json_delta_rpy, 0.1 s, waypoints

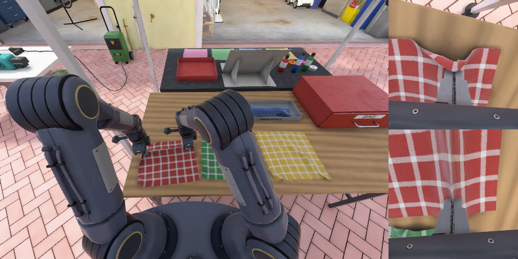R 445 35 45, 0 0 -100, 99 15 0, 2. L 413 250 46, 0 0 -100, 99 15 0, 2. Base. Head 0 52. Camera 49 1 693, 62 0 -78, 0 -100 0

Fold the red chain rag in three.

{"right": {"position": {"x": -9.2, "y": -1.4, "z": 22.4}, "rotation": {"roll": -0.1, "pitch": 0.1, "yaw": -0.2}, "grip": 0.00}, "left": {"position": {"x": -9.2, "y": -1.4, "z": 22.2}, "rotation": {"roll": 0.0, "pitch": -0.2, "yaw": -0.2}, "grip": 0.00}, "base": {"forward": 0.1, "left": -0.3, "turn_left": 0.0}, "head": {"pan": 0.3, "tilt": -0.1}}
